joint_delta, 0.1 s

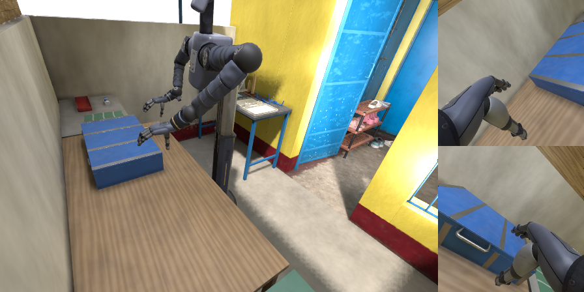R joints 5 66 -75 127 -57 -55 106, 343 -205 206, 46 11 -88, 86 19 47, 96, tips 15 -12 123, 21 106 124, 4 106 125, -13 107 122, -28 104 102. L joints 5 104 -57 129 -46 -26 130, 388 378 304, 30 -7 -95, -93 20 -31, 96, tips 15 12 123, 21 -105 124, 4 -106 126, -13 -107 122, -28 -104 102. Torso joints 931. Base. Camera 434 1221 806, -33 -79 -52, -94 35 7

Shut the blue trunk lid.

R500498500498499500501500t500500500i500500501m500500500r500499500 L500500501500501500499499t500500500i500499500m500500500r500501500l500500500
